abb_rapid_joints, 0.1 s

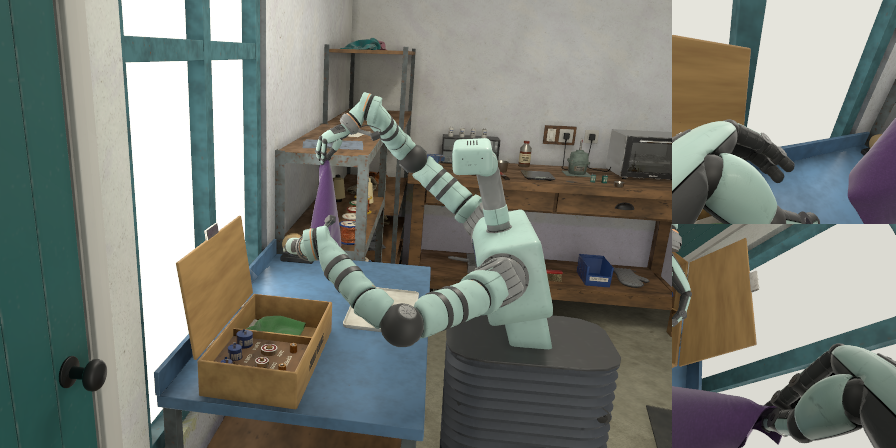R joints 136 49 -62 69 118 -99 37, 605 -58 453, 34 -13 -93, 71 68 17, 0, tips 12 34 105, 18 42 105, 5 38 105. L joints 74 66 -31 96 119 -61 67, 612 129 238, -15 -83 -53, -99 17 0, 39, tips 13 -13 104, 18 -65 105, 3 -65 105. Torso joints 132. Base. Camera 291 1589 758, 16 -95 -28, -98 -17 3
T_ROB_R: MoveAbsJ [136.2,49.4,-62.5,68.8,117.9,-99.2,36.9], vmax, fine, tool0;
T_ROB_R: g_MoveTo 0.0;
T_ROB_R: Set_thumb [12.5,34.4,104.9];
T_ROB_R: Set_index [17.7,42.0,105.5];
T_ROB_R: Set_middle [5.3,37.9,105.1];
T_ROB_L: MoveAbsJ [73.9,65.6,-30.5,95.8,119.1,-60.7,66.6], vmax, fine, tool0;
T_ROB_L: g_MoveTo 39.1;
T_ROB_L: Set_thumb [12.6,-13.4,104.4];
T_ROB_L: Set_index [17.9,-65.2,105.5];
T_ROB_L: Set_middle [3.4,-65.2,105.2];
Set_torso [132.0];
Set_base [0.0,0.0,0.0];

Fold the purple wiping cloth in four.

T_ROB_R: MoveAbsJ [135.4,49.5,-60.5,68.3,120.2,-99.7,31.6], vmax, fine, tool0;
T_ROB_R: Set_thumb [15.0,56.0,95.5];
T_ROB_R: Set_index [15.9,27.1,98.7];
T_ROB_R: Set_middle [4.3,31.8,101.6];
T_ROB_L: MoveAbsJ [74.1,64.8,-30.2,94.5,121.1,-62.1,64.6], vmax, fine, tool0;
T_ROB_L: Set_thumb [12.8,-13.7,104.5];
T_ROB_L: Set_index [17.9,-65.3,105.4];
T_ROB_L: Set_middle [3.5,-65.2,105.1];
Set_base [0.0,0.1,0.0];
